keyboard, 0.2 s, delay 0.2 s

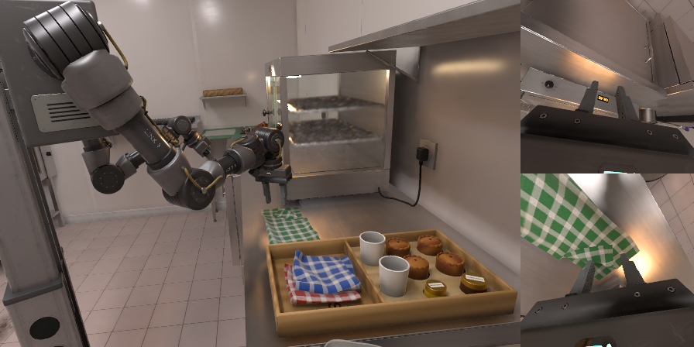R 26 401 967, 6 100 7, -89 2 46, 47. L -202 334 1235, 54 81 24, -41 0 91, 33. Base. Camera 456, -2 30 95, 100 7 0

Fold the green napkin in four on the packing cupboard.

R> s1 e2 x4
